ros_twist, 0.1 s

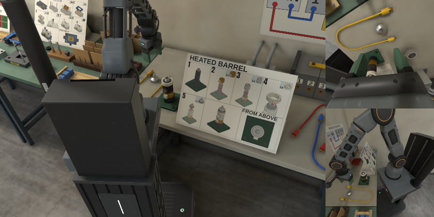R 454 -46 988, 1 -1 -100, 81 -58 1, 65. Base. Camera -715 -283 1769, 71 14 -69, 10 -99 -10

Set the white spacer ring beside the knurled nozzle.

twist: {linear: {x: -0.194, y: -0.103, z: 0.021}, angular: {x: -0.01, y: -0.01, z: -1.92}}
gripper: {position: 0.073}
cmd_vel: {linear: {x: 0.000, y: 0.000}, angular: {z: 0.00}}
